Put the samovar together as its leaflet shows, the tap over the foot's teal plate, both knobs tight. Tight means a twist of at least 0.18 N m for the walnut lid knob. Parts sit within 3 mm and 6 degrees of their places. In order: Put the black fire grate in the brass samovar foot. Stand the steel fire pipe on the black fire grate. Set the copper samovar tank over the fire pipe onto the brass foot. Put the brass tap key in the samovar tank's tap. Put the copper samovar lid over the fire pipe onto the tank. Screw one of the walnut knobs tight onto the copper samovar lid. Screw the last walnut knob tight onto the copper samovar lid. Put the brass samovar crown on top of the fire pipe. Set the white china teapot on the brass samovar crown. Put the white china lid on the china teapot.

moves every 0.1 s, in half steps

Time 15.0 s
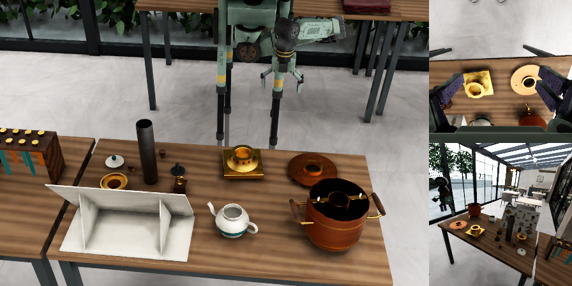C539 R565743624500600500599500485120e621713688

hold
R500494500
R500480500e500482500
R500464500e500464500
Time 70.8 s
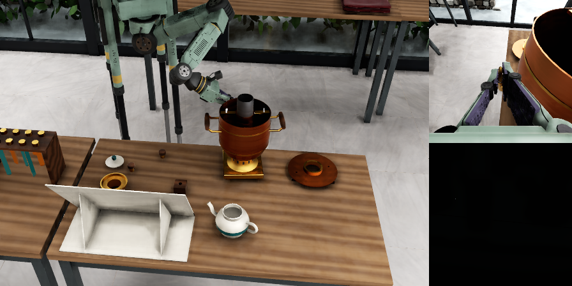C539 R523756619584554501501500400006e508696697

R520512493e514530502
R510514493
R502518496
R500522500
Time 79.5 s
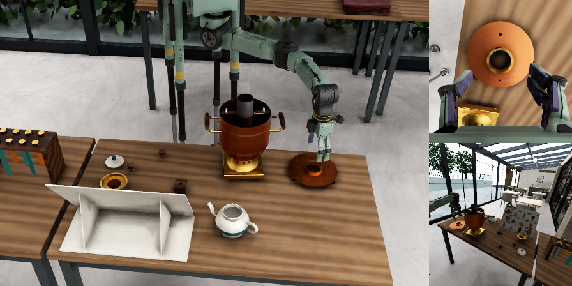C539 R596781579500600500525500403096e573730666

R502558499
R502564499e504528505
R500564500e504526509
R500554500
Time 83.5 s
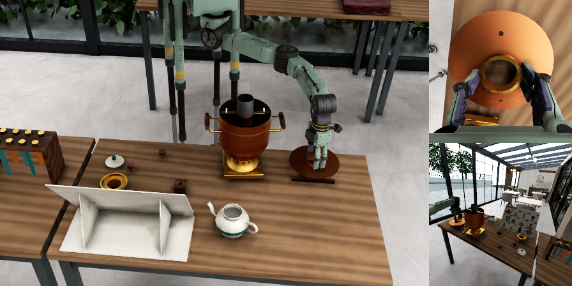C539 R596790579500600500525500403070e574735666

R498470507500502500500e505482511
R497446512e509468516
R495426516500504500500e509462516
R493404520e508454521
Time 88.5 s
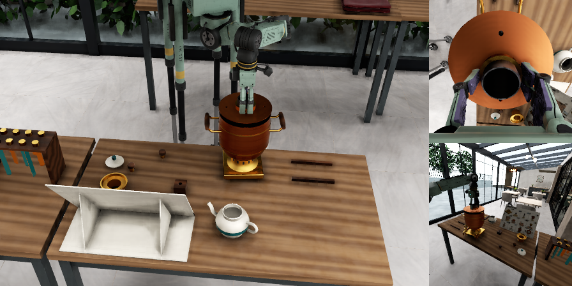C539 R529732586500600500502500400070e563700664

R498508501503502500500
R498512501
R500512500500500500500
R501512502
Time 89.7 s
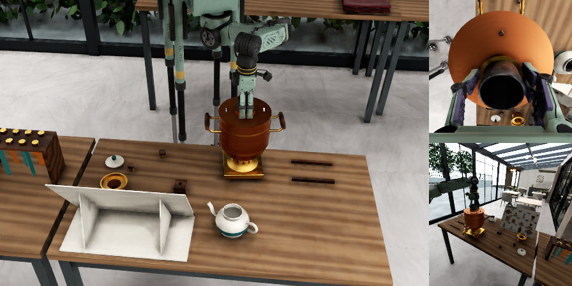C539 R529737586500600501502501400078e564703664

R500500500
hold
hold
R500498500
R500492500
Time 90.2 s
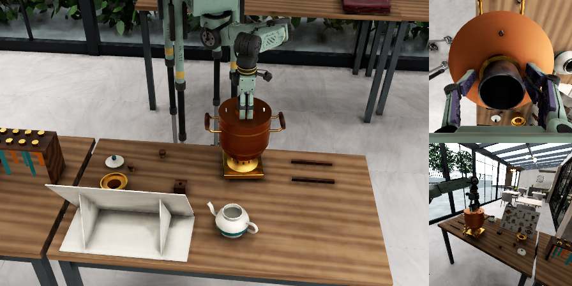C539 R529737586500600501502501400086e564703664

R500482500
R500468500
R498454501e484472499
R496444501500498500500e479466498
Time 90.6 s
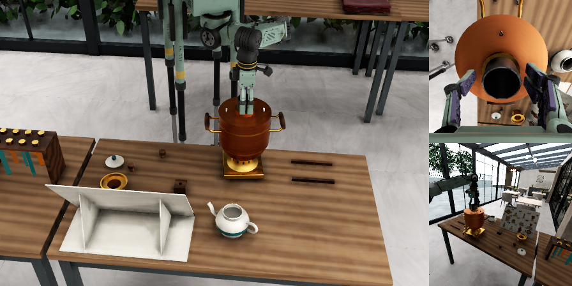C539 R529731586500600501502501400086e562700664

R489440498499496498500e473466497
R472450498499488498500
R452462498500480500500
R428476496500470500500
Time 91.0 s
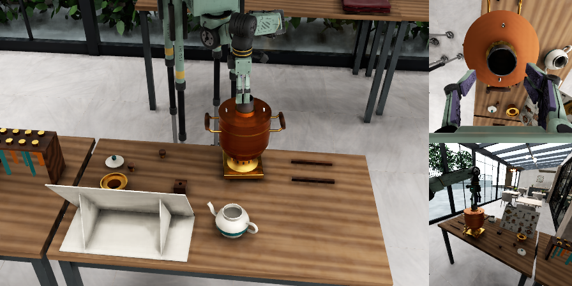C539 R523720586500600500510500401086e556694662

R409490495500460500500e456482478
R398502496500456500500e455486476
R398510496500454500500e455490476
R402524495498454501500e459498475
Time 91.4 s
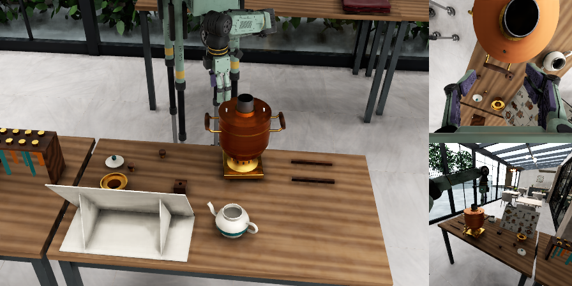C539 R503719585501600500541500409086e546691657

R408538496498454501500e465504476
R412556495498454501500e469510475
R418564496500454500500e471514477
R419572498501454502500e472530468
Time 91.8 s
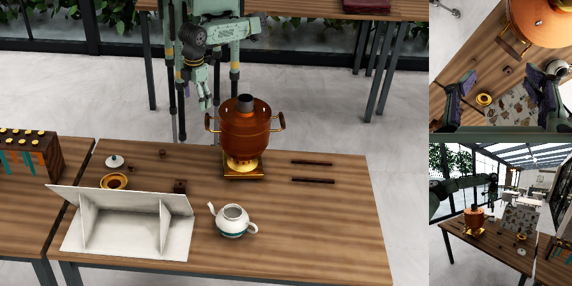C539 R484730584501600500569500428086e538692652

R420570496500454503500e474542465
R420572496498454501500
R420572496498454501500
R419570498498454501500
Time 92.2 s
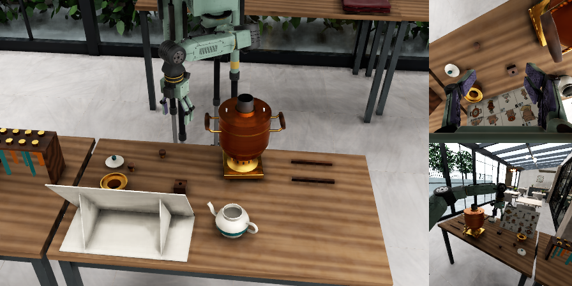C539 R466746584500600500589500455086e531700645

R420570496500454500500
R420570496500454500500e449524478
R420572496498454501500e445522479
R420570496498454501500e444524481
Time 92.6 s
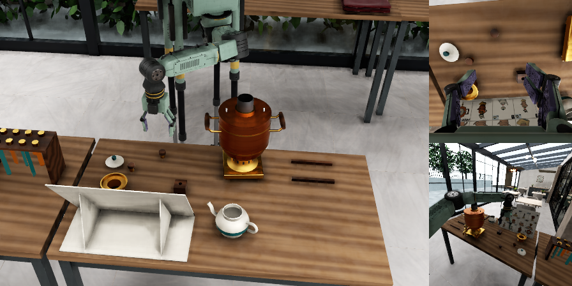C539 R449761583501600501599499487086e520706639

R419570498498454501500e439530481
R420570496498454501500e434534481
R422570495498456501500e435536486
R430562496498460501500e437532489
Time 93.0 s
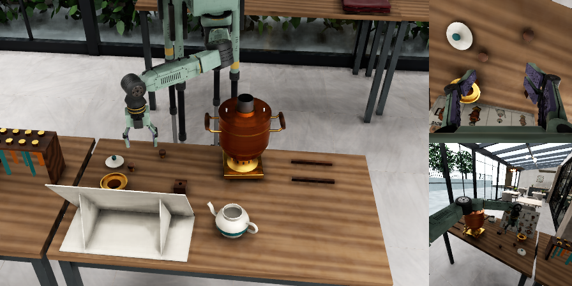C539 R432776583500600501598500521086e505713636

R440554497498464501500
R456536498498474501500
R472524498498484501500
R487510499
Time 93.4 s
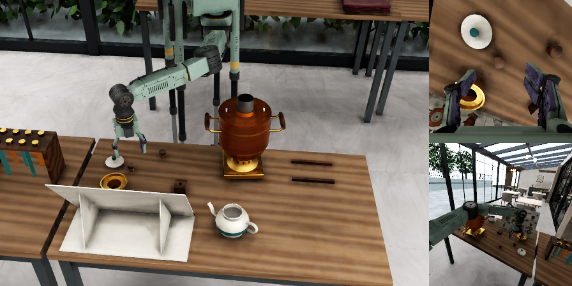C539 R423784582500600500592500539086e496718635

R497504500500498500500
hold
hold
R500506500500500500464
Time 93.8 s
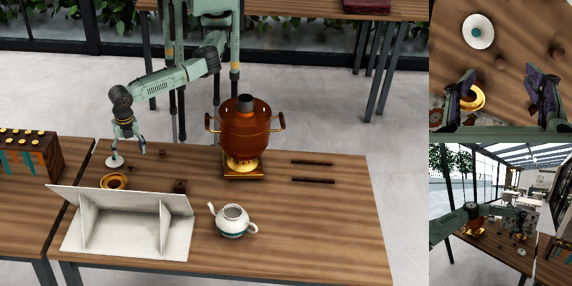C539 R422785582500600500591500541086e495719635

R500516500
R498528501
R497538500
R499544498e499518498
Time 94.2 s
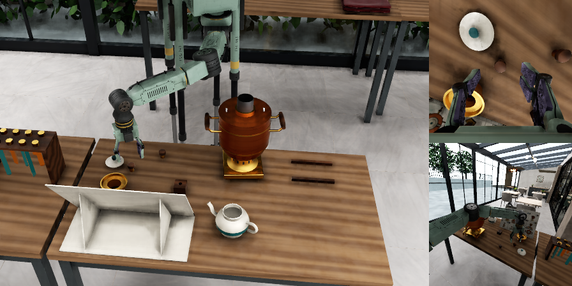C539 R422790582500600500591500541072e495722634

R500546500e499516498
R500538500
R500528500
R500518500
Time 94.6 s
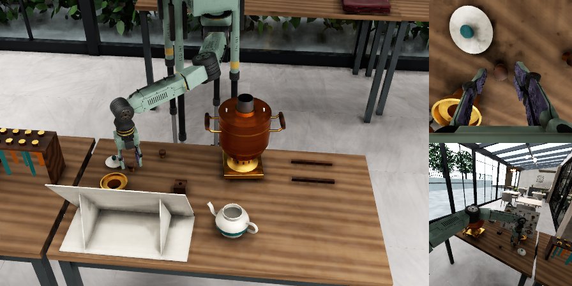C539 R422799582500600500591500541050e494725634

R500510500
hold
hold
hold
R500500500500500500466
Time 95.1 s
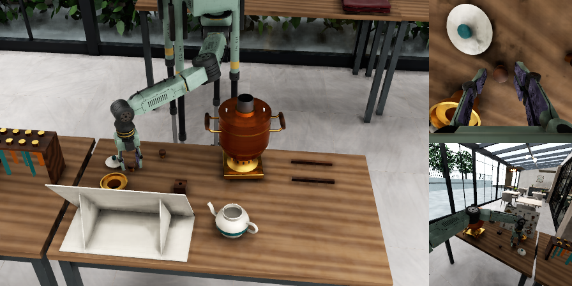C539 R422800582500600500591500541050e495726634

hold
hold
hold
hold
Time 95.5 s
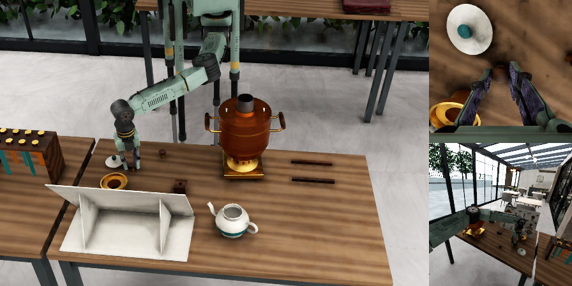C539 R421800582500600500591500541027e495726634

hold
hold
hold
hold
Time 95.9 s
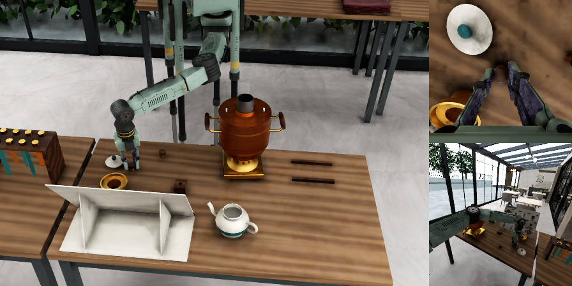C539 R421800582500600500591500541026e495726634

hold
R500496500
R500490500
R500480500
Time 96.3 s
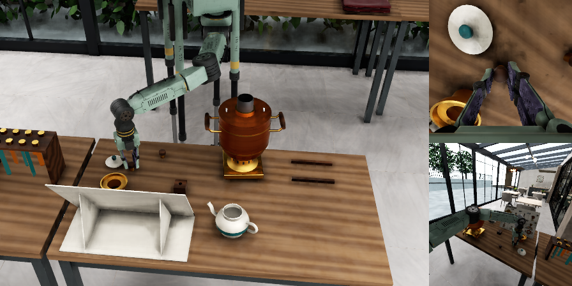C539 R421799582500600500591500541026e495725634

R500470500
R500464500
R500462500
R500468500
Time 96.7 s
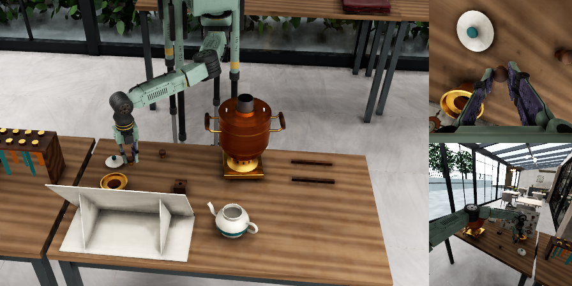C539 R422791582500600500591500541026e495722634

R500478500e501482504
R500488500
R500494500
hold
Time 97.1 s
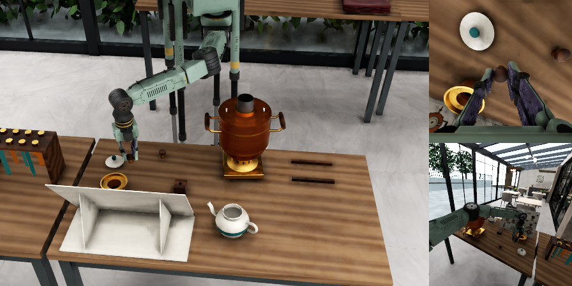C539 R422789582500600500591500541026e495720634

hold
hold
R508492501500496500500
R521482502500490500500
R538466502500480500500
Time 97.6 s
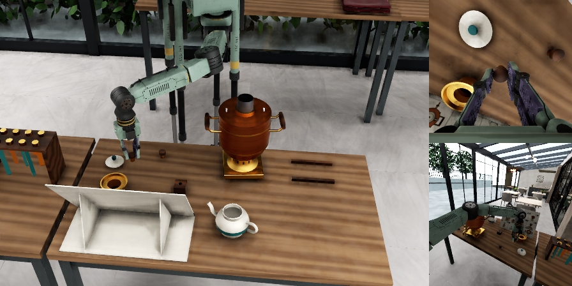C539 R423787582500600500590500544026e497719634

R551454502500474500500
R564440503500466500500
R574430503500462500500e565448517
R578428505503460500500e564450520
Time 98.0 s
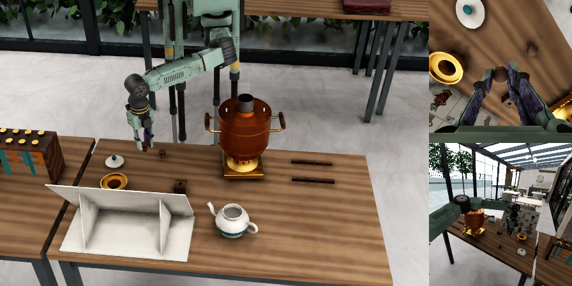C539 R439773583500600499574501567026e510710637

R578428505503460500500e565470517
R577428503502460499500e563480518
R577428503502460499500e559486519
R578428505502458499500e555482521
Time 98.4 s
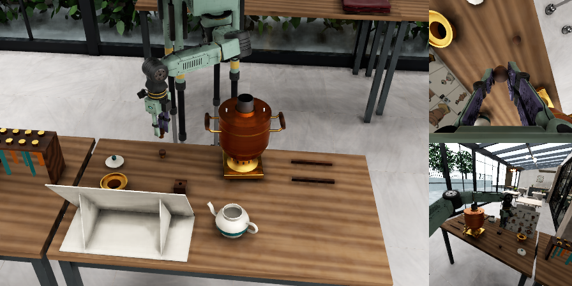C539 R455757584500600500551500586026e524704641

R578428505502458499500e549472526
R577428503502460499500e542464531
R577428503502460499500e541474529
R577428503500460500500e541484525
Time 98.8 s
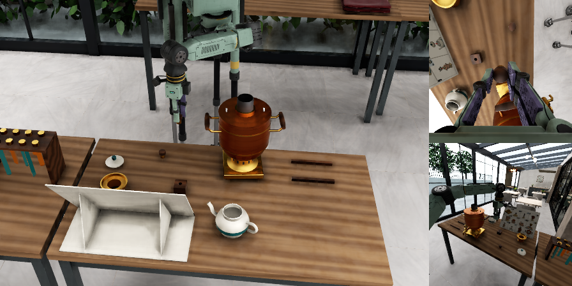C539 R472742585499600500523500597026e534698646

R578430502500460500500
R582434504502460499500
R581442505502460499500
R588446505500460500500
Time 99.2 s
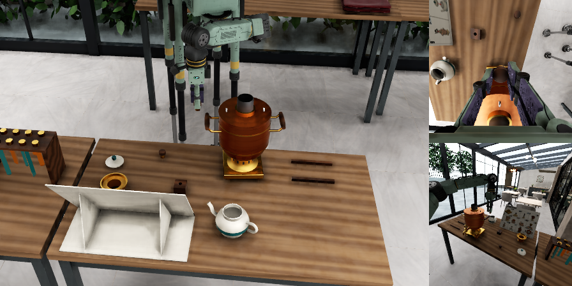C539 R487730585500600500497500600026e542693653

R592452504500460500500e534474537
R592460504502462499500e530476538
R585470505502464499500
R570482504500470497500
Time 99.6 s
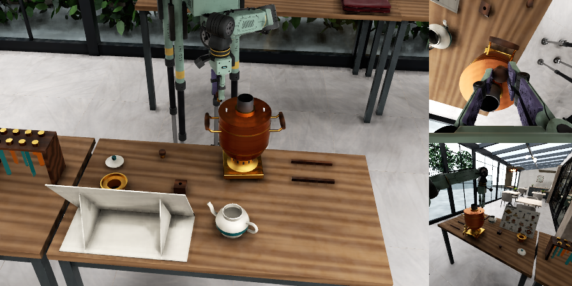C539 R508720586499600500466500594026e549689660

R548494502499480498500
R528502502500488500500
R511506502
R503506500
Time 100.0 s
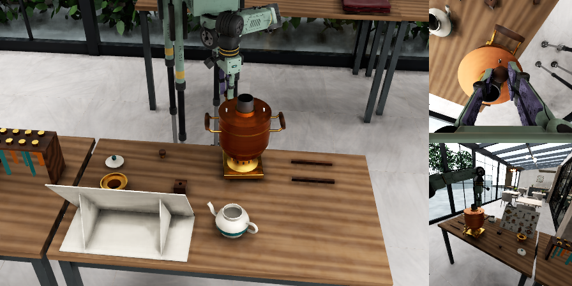C539 R514721586499600500459500591026e552689663

hold
hold
hold
R498508497
R496518495
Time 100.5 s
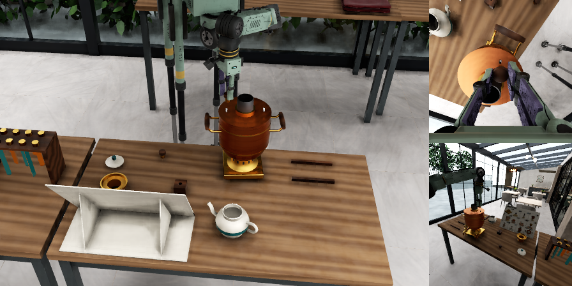C539 R513722586500600500459500591026e552689663

R495528496
R495532496
R496528498e506504501
R499522498
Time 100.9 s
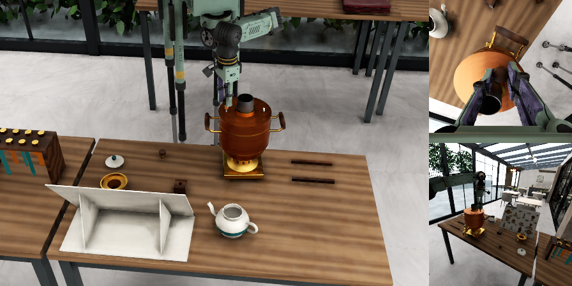C539 R512728585500600500459500591026e554692662

R500516500
R501516502
R500512500
R500506500
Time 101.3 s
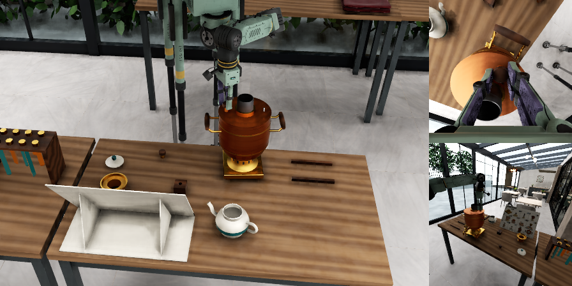C539 R513731585500600500459500591026e555693662

hold
hold
R500502500500528500500
R500502500500558500500
R500502500500588500500e504518492
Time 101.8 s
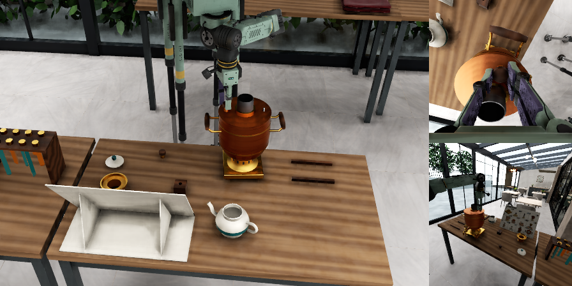C539 R512731585500600500478500598026e555694661

R500502500500610500500
R500504500500618500500e505522489
R502504499500620500500
R502504499500620500500e503522490
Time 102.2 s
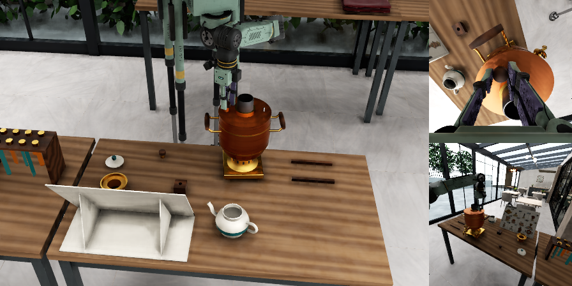C539 R512731586500600500558500582026e556699659

R502504499500620500500
R502504499500622500500e503520490
R500504497500622500500
R500504497500620500500e502518493
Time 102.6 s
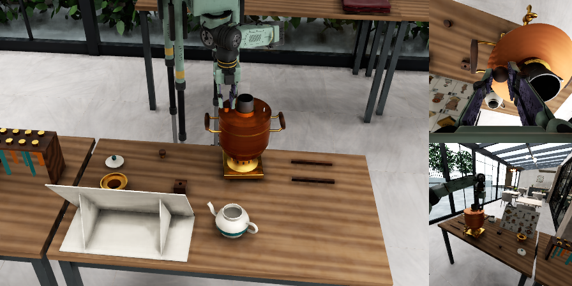C539 R512731586500600500600500508026e556703657

R502504499500622500500e501500502
R502504499500622500500e501494504
R502504499500620500500
R502504499500622500500e502506499
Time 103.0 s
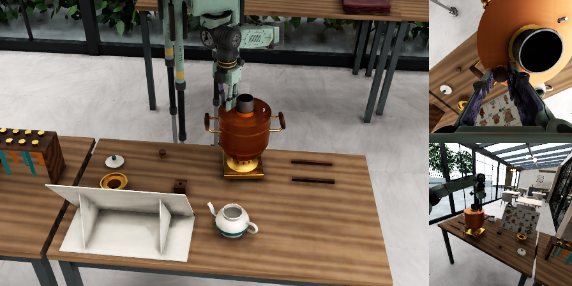C539 R512731585500600500569500428026e556704657

R502504499500620500500e501492504
R502504499500620500500
R500504500500620500500e501510494
R500504500500620500500e501494502
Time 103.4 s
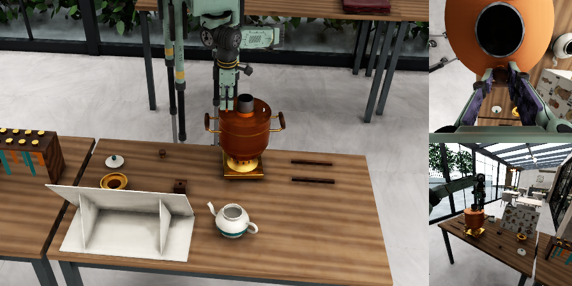C539 R513731585500600500500500400026e556704657

R500504500500622500500e502496503
R500504500500620500500e500506497
R500504500500620500500e499500498
R500504500500620500500e501496502
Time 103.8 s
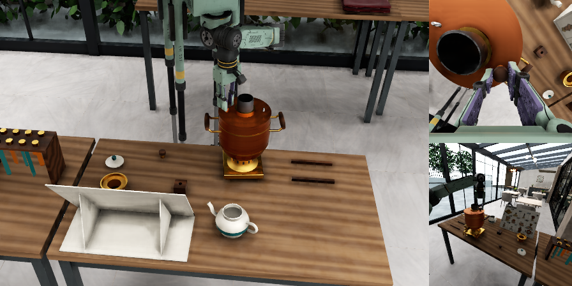C539 R513731585500600500422500437026e557704657

R500504500500618500500e500504497
R500504500500620500500
R500504500500614500500e500518490
R500504500500570500500
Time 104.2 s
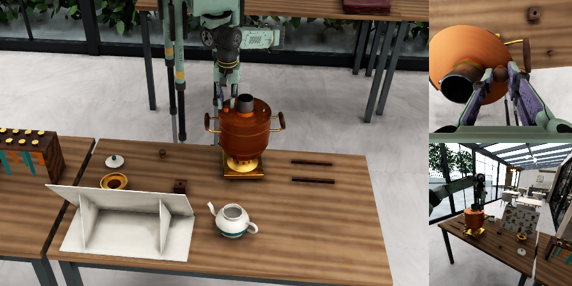C539 R513731585500600500404500528026e557706656

R500504500500528500500
hold
hold
R500504500502494499514
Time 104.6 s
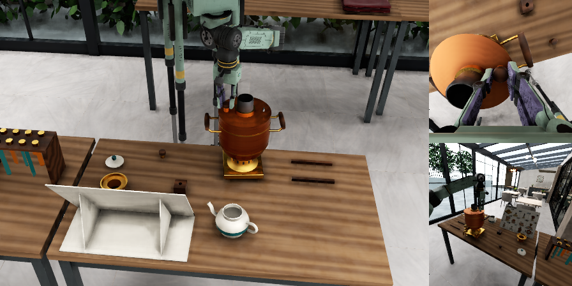C539 R512731585500600500408500540026e557706656

R499504498502482499507
R499502498500456500500e500492503
R500498500500430500500
R501498504500406500500e503484510
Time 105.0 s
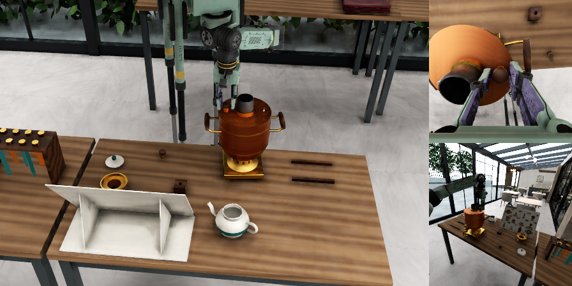C539 R512732585500600500401500510033e556705656

R499500506500390500500
R498500504500380500500e502478513
R496500501500380500500
R494500499500380500500e494474509
